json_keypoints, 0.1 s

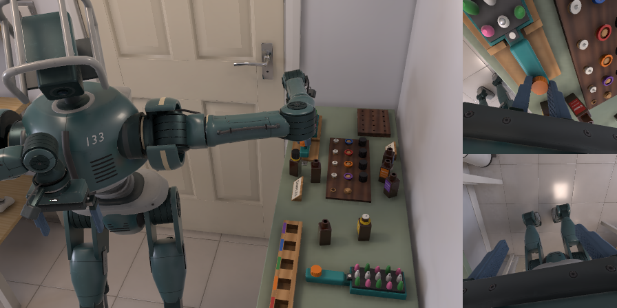R 287 20 242, 0 0 -100, 0 -100 0, 110. L -221 595 58, 20 14 -97, 77 59 24, 26. Base. Camera 976 415 952, -79 -4 -61, 1 100 -7
{"right": {"points": [287.4, 19.7, 362.0, 287.4, 84.8, 242.0, 287.4, -45.2, 242.0]}, "left": {"points": [-244.8, 577.5, 174.3, -203.7, 608.3, 63.5, -239.0, 581.3, 52.3]}, "base": [0.0, 0.0, 0.000]}

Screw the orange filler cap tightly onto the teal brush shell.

{"right": {"points": [287.6, 19.6, 361.9, 287.6, 84.6, 241.9, 287.6, -45.4, 241.9]}, "left": {"points": [-241.9, 579.1, 173.4, -203.3, 608.2, 61.7, -234.2, 584.4, 52.1]}, "base": [-0.1, 0.3, 0.000]}
